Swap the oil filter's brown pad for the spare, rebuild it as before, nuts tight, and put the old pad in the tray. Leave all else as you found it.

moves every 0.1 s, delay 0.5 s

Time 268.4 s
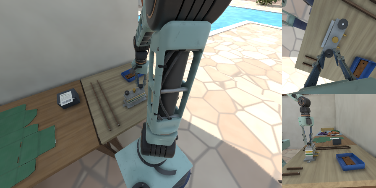C550 R497618370500600500405500530033e511501297

R500500500500528500500
R500500500500548500500
R500500500500556500500
R500500500499557500500
R500500500499559500500
R500500500499560500500
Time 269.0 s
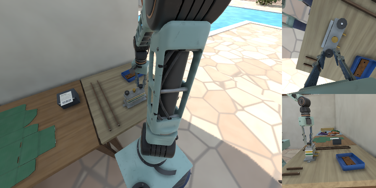C550 R497618370500600500406500533033e511501297

R500500500499558500500
R500500500499558500500
R500500500499557500500
R500500500498559500500
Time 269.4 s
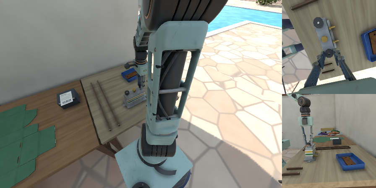C550 R497618370500600500459500591033e510501297

R500500500498559500500
R500500499499558501500
R500500499499559501500
R500500499499559501500
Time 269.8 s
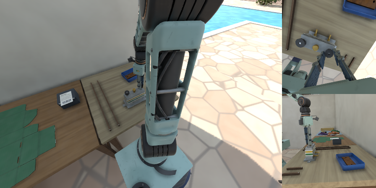C550 R497618370500600501545499589033e509501296

R500500499499558501500
R500500499499558500500
R500500499499559500500
R500500500499559500500
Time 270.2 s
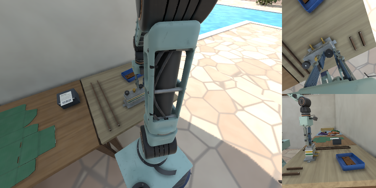C550 R497618370501600500598499521033e507501297

R500500500499558500500
R499500500499559500500
R499500500499558499500
R499500500498557499500
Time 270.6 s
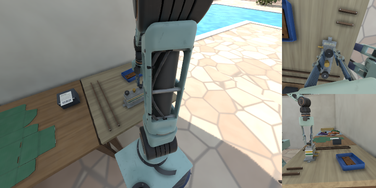C550 R497618370500600499578500437033e506501297

R500500500498557500500
R500500500499555500500
R500500500499534500500
R500500501499512501500
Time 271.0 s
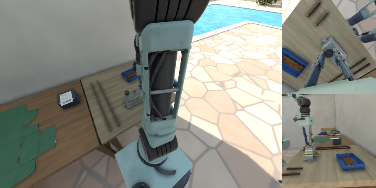C550 R497618370499600500511500401033e505501296

hold
hold
R500500500500498500510
R500500500500491500500
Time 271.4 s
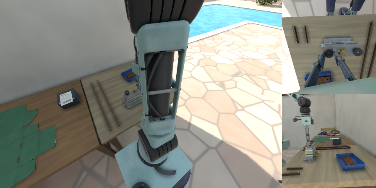C550 R497618370500600500431500427033e503501296

R500500500500471501500
R500500500500452501500
R500500500500444500500
R500500500500441500500
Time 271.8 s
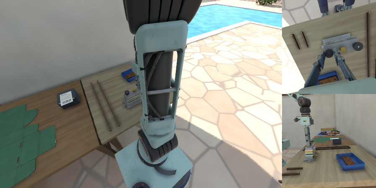C550 R497618370500600500418500443033e503501296

R500500500500442501500
R500500500501441501500
R500500500501441500500
R500500500500441500500
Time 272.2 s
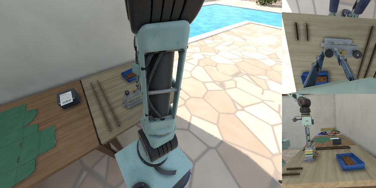C550 R497618370500600500447500415043e504501296

R500500500500441500500
R500500500500442500500
R500500500500443500500
R500500500500442500500
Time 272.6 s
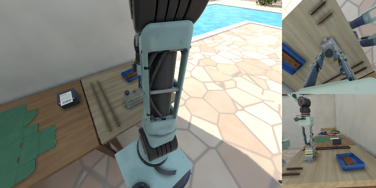C550 R497618370500600500533500405043e505501296

R500500500501442500500
R500500500501442500500
R500500500500442500500
R500500500500442500500
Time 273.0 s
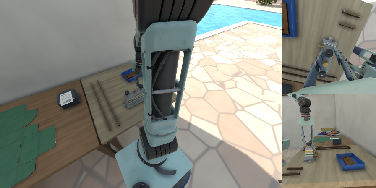C550 R497618370500600500590500456043e506501296

R500500500500442500500
R500500499500441500500
R500500500500442500500
R500500500500442500500
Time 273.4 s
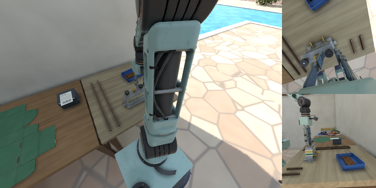C550 R497618370500600501585500552043e507501296

R500500500500443500500
R500500500501442501500
R500500500501442501500
R500500500500447500500e506500501
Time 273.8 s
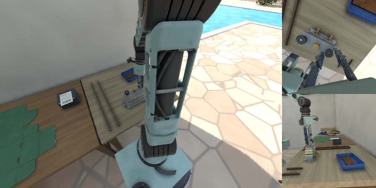C550 R497618370500600500525500597043e508501297

R500500500500466500500
R500500500500488500500
hold
hold
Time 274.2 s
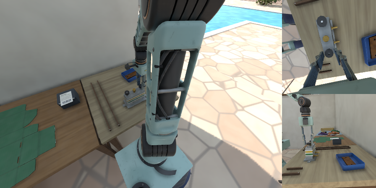C550 R497618370500600500432500573043e510501297

R500500500500503500481
R500500500500510500500
R500500500500529500500
R500500500500548500500
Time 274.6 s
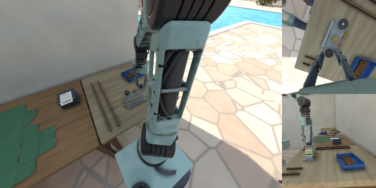C550 R497618370500600500405500530043e511501297

R500500500500556500500
R500500500499559500500
R500500500499559500500
R500500500499558500500
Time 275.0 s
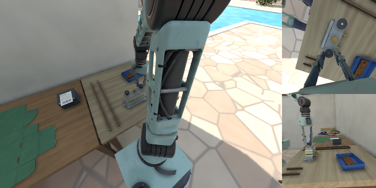C550 R497618370500600500407500536033e511501297

R500500500499559500500
R500500500499558500500
R500500500499557500500
R500500500499559500500
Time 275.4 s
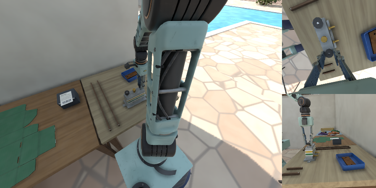C550 R497618370500600500461500592032e510501297

R500500500499559500500
R500500499499558500500
R500500499499558501500
R500500499499558501500
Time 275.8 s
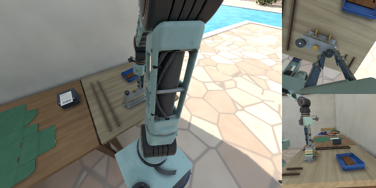C550 R497618370500600501546499589032e509501296

R500500499499557501500
R500500499499559501500
R500500499499559501500
R500500499500558501500
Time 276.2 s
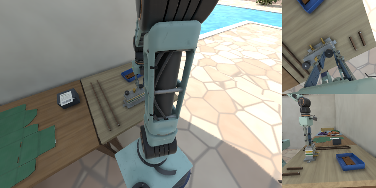C550 R497618370501600501595499531032e507501296

R500500500500559500500
R499500500500558500500
R499500500500558500500
R499500500499558500500
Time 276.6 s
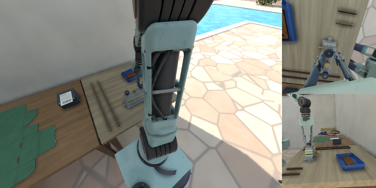C550 R497618370501600500584500446032e506501296

R500500500499558500500
R500500500499554500500
R500500501499534500500
hold
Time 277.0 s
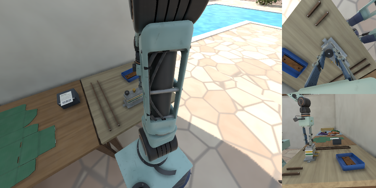C550 R497618370500600500511500401032e505501296

R500500501500502501500
hold
hold
R500500501500497500511
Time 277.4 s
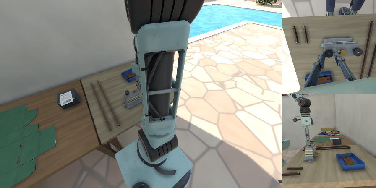C550 R497618370500600500424500435032e503501296

R500500501500490500500
R500500501500471500500
R500500499500452500500
R500500499500442500500
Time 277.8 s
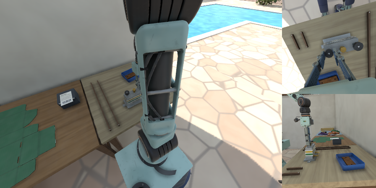C550 R497618370500600500418500443032e503501296

R500500500500442500500
R500500500500441501500
R500500500500441501500
R500500500500443500500
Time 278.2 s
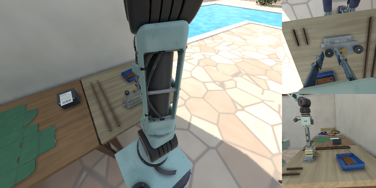C550 R497618370500600500425500434043e503501296

R500500500501442500500
R500500500501441500500
R500500500500442500500
R500501500500441500500
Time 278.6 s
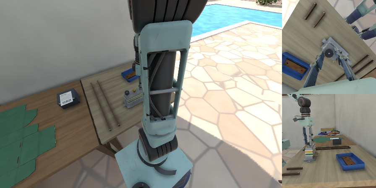C550 R497618370500600500512500401043e505501296

R500501500500443500500
R500500500500442500500
R500500500500443500500
R500500500501443500500
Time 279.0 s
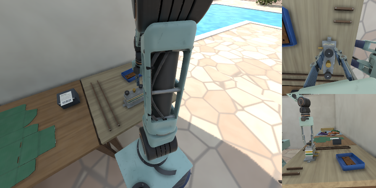C550 R497618370500600500578500437043e506501296

R500500500501442500500
R500499500500441500500
R500500500500442500500
R500500500500442500500
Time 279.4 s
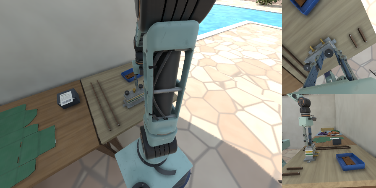C550 R497619370500600500595500532043e507501297

R500500500500442500500
R500500500500442500500
R500500500501441500500
R500500500501441501500
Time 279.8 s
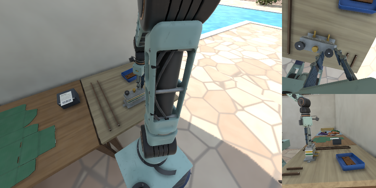C550 R497619370500600500545500589043e508501297

R500500499500446500500e507500501
R500500500500466500500
R500500500500488500500
hold
